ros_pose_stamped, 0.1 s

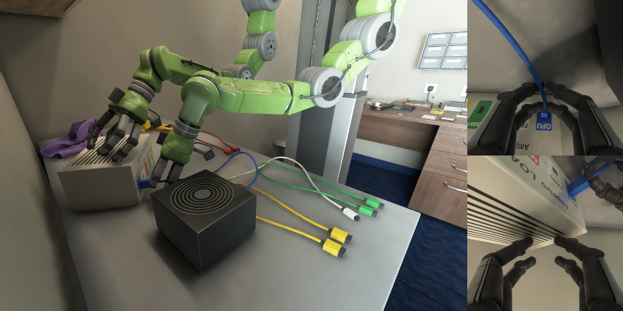R 693 -130 141, 71 13 -69, -18 98 0, 32, tips 19 -26 147, 18 22 147, -18 24 147, -18 -24 146. L 606 -64 40, 41 -28 -87, 55 83 -1, 0, tips 19 8 146, 18 -9 146, -18 -9 143, -18 9 143. Base. Camera 786 400 325, -62 -66 -41, -72 69 -2
right_pose: {position: {x: 0.6930, y: -0.1303, z: 0.1408}, orientation: {x: -0.085, y: 0.916, z: 0.036, w: 0.390}}
right_gripper: {position: 0.0322}
right_thumb: {thumb_x: 0.0186, thumb_y: -0.0261, thumb_z: 0.1466}
right_index: {index_x: 0.0184, index_y: 0.0221, index_z: 0.1465}
right_middle: {middle_x: -0.0184, middle_y: 0.0238, middle_z: 0.1465}
right_ring: {ring_x: -0.0184, ring_y: -0.0236, ring_z: 0.1463}
left_pose: {position: {x: 0.6065, y: -0.0645, z: 0.0396}, orientation: {x: 0.279, y: 0.926, z: -0.076, w: 0.242}}
left_gripper: {position: 0.0003}
left_thumb: {thumb_x: 0.0187, thumb_y: 0.0078, thumb_z: 0.1464}
left_index: {index_x: 0.0184, index_y: -0.0085, index_z: 0.1465}
left_middle: {middle_x: -0.0184, middle_y: -0.0092, middle_z: 0.1430}
left_ring: {ring_x: -0.0184, ring_y: 0.0091, ring_z: 0.1431}
base: {forward: 0.0000, left: 0.0000, turn_left: 0.000}

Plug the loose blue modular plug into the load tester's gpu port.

right_pose: {position: {x: 0.6904, y: -0.1312, z: 0.1277}, orientation: {x: -0.084, y: 0.920, z: 0.038, w: 0.382}}
right_gripper: {position: 0.0410}
right_thumb: {thumb_x: 0.0198, thumb_y: -0.0287, thumb_z: 0.1472}
right_index: {index_x: 0.0184, index_y: 0.0283, index_z: 0.1484}
right_middle: {middle_x: -0.0184, middle_y: 0.0233, middle_z: 0.1465}
right_ring: {ring_x: -0.0184, ring_y: -0.0232, ring_z: 0.1468}
left_pose: {position: {x: 0.6139, y: -0.0692, z: 0.0409}, orientation: {x: 0.278, y: 0.926, z: -0.077, w: 0.245}}
left_gripper: {position: 0.0000}
left_thumb: {thumb_x: 0.0187, thumb_y: 0.0077, thumb_z: 0.1464}
left_index: {index_x: 0.0184, index_y: -0.0083, index_z: 0.1465}
left_middle: {middle_x: -0.0184, middle_y: 0.0078, middle_z: 0.1345}
left_ring: {ring_x: -0.0184, ring_y: -0.0074, ring_z: 0.1347}
